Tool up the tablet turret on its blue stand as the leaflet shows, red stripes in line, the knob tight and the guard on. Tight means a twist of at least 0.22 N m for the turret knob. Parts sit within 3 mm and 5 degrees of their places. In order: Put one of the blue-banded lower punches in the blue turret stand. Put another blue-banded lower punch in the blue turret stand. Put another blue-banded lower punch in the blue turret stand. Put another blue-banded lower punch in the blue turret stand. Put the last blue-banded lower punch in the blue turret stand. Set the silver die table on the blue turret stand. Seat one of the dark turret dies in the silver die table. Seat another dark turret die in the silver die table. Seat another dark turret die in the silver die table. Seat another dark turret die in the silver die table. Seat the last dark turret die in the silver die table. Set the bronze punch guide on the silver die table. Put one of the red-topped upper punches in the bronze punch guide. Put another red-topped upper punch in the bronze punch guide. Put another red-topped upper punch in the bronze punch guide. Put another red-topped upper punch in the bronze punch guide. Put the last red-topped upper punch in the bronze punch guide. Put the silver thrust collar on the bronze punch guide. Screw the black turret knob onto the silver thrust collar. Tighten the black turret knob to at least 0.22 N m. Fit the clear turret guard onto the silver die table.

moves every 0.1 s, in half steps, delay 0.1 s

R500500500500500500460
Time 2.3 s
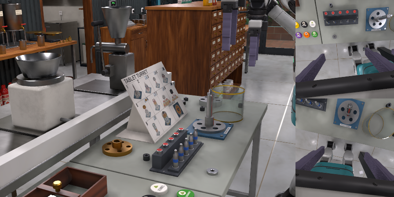C517 R610575612500600500535500594128e640519680 L570548548500600500535500594128e605506487

R504506521500500500460
R508514552500502500460
R512522577500506500500
R515528595500510500500e556536569
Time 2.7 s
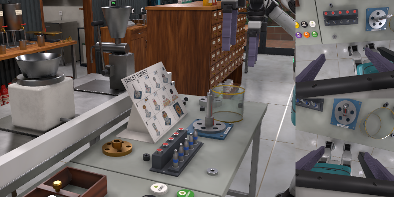C517 R611577620500600500536500593123e643521685 L570548548500600500535500594128e605507487

R517530604500512500460e566538568
R517530604501512498464e569542563
R517530604503512499500
R517528604503514499500
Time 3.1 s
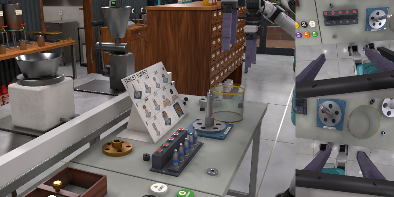C517 R615583642500600499544501590078e657530700 L570548548500600500535500594128e605506487

R517528604501514498500
R517530604501514498500
R517530604502512501500
R515530603502512501500e571538517
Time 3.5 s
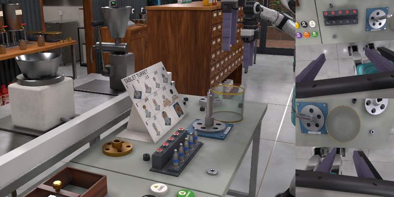C517 R619590665500600499553501585054e673542709 L570548548500600500535500594128e605507487

R513526594503510499500
R511520579
R507514551503502499500
R503506523
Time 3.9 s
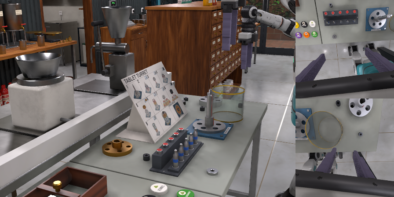C517 R622595683500600499558501581054e687550712 L570548548500600500535500594128e605507487

hold
hold
hold
hold
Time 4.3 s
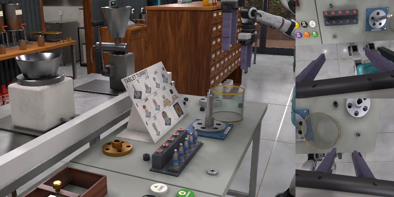C517 R622596685500600500558500581054e688551712 L570548548500600500535500594128e605507487

B502500499
B511500495
B525500488
B540499480
B549499476
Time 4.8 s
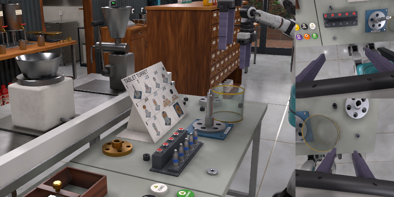C517 R620595687500600500560500580054e686551714 L565547551499600500537500593128e599507490

B551499475
B544499478
B531499484
B515500493
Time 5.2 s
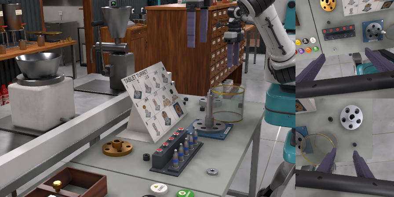C517 R608596700500600500565500576054e677551721 L543548568500600500543500590128e574507504

hold
hold
hold
hold
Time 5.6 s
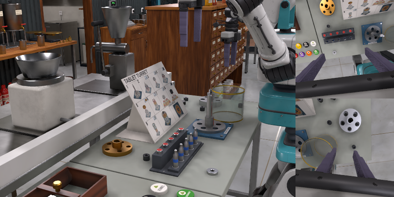C517 R607595701500600500566500575054e675551722 L540548570500600500544500590128e569507507

hold
hold
hold
L498500499
L493500496501498503500
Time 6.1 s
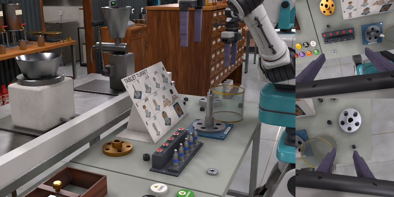C517 R607596701500600500566500575054e675551722 L540548571500600500544500590128e569507506

L488498488502494504500
L481496481503490507500
L472496474505486510500e514504476
L466494468506482513500e520504470
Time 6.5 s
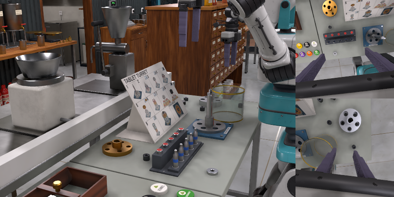C517 R606596702500600500566500575054e675551722 L538547568497600502541500591128e570507504

L461494460508480514500e522510464
L457494451510478515500e522514460
L457496444510476515500e524518456
L464500436509474512500e525522454
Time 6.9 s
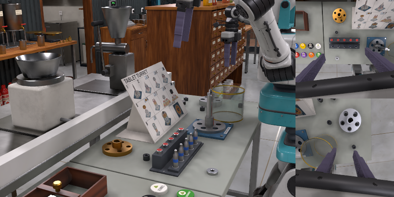C517 R606596702500600500566500575054e675551722 L529546560486599507527497596128e574509496

L473508432509474508500e526528453
L484516430511476502500e529532452
L490522431513476498500e527536451
L495528434514476497500e524542452
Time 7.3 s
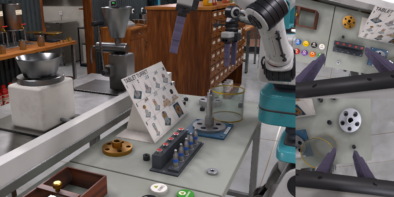C517 R606596702500600500566500575054e675551722 L523548545479597511508490599128e580516486

L497538440513478494500e522548455
L499546448515480490500e518554459
L500552458516482489500e512558461
L501558468516484489500e507562465
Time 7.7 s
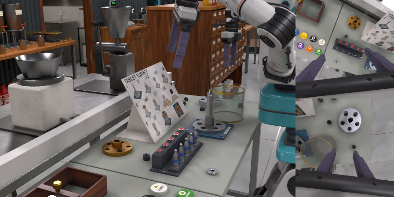C517 R607596702500600500566500575054e675551722 L522556532481596520490478597128e585527475

L501564482516488489500e501566471
L503568499517492487500e492568479
L503568514515496486500e486568485
L506566529514500485500e476566493
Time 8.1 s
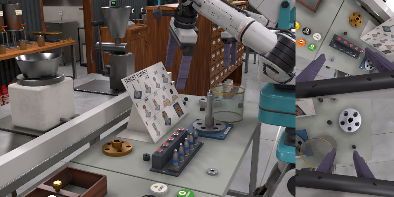C517 R606596702500600500566500575054e675551722 L522570528487594531479466592128e585542469

L506562544513504487500e467564501
L508558556512508488500e458562507
L511548563508514491500e456554515
L514534562504518493500e455542520
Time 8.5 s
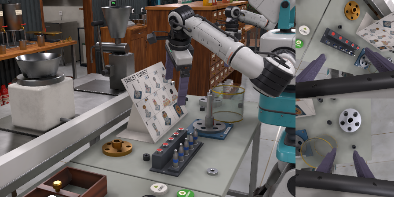C517 R606596702500600500566500575054e675551722 L524583537497591541478459589128e578556468

L516526559503522495500e456532523
Re503496499 L515518556504524498500e459520525
Re503500499 L515514556500526500500e458510526
Re498502499 L516508554496526502500e456502530
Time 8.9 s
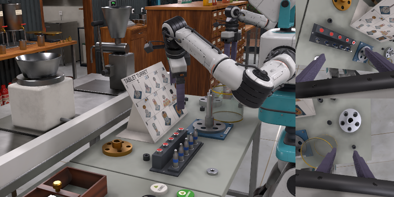C517 R606595702500600500566500575054e675550722 L527590550508590543490457590128e568564473

Re498502499 L517504550493526503500e458494531
L517504545493524503500e463490534
Re500500500 L516502540492524505500e464482532
L514500534489522507500e469474532
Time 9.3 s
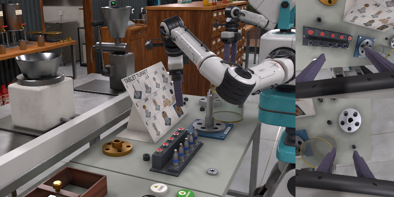C517 R606596702500600500566500575054e675550722 L531591561514592537509461592128e559563481

L513498529488520509500e471472532
L512498523488520509500e478466529
L510498518486518508500e481462528
L506494513485514510500e484462526
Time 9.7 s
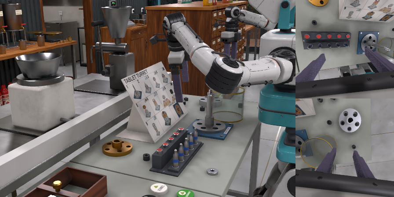C517 R606596702500600500566500575054e675551722 L534591568514596526527471592128e553557488

L504496509485512510500e487462525
L502496504487512511500e492464521
L502494501488510509500
L501494498489508507500e497470517
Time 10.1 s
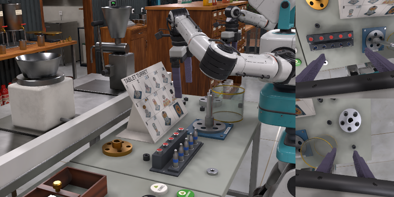C517 R606596702500600500566500575054e675551722 L535590570508599514538484591128e550548493

L499496497489506507500
L498494496489504507500e500472512
L498496496491504506500
L498496496492504505500e503478507
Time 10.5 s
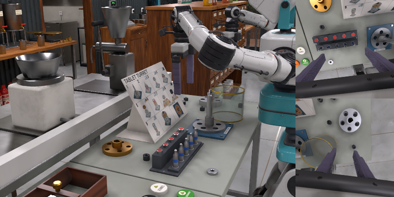C517 R606596702500600500566500575054e675551722 L534589569503600504543495590128e550542496

L498496496493502503500
hold
L500500500499500502500
hold
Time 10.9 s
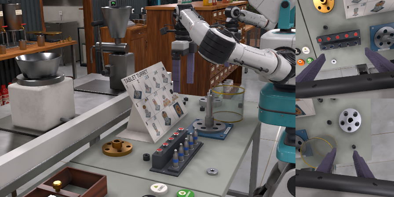C517 R606596702500600500566500575054e675551722 L534588569501600500544500590128e550539498

hold
L509524508500500500460
L517552518500502500460
L525572524500502500460e491512506
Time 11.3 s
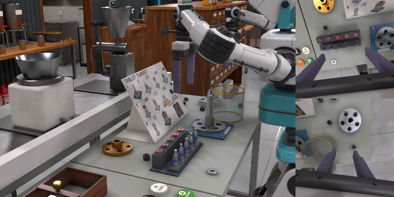C517 R606596702500600500566500575054e675551722 L535590569500600500544500590128e549540498

L530582528500502500460e489512510
L531584530501502498460e484516518
L531586530501504498460
L531586530502504501462
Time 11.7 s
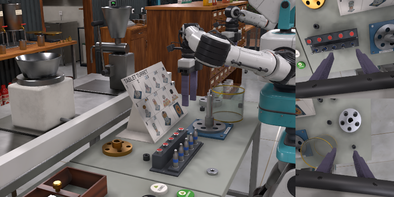C517 R607596702500600500566500575054e675551722 L541607575500600499546500589061e547543501

L532584529
L527570525
L519554519501502498500
L510530511
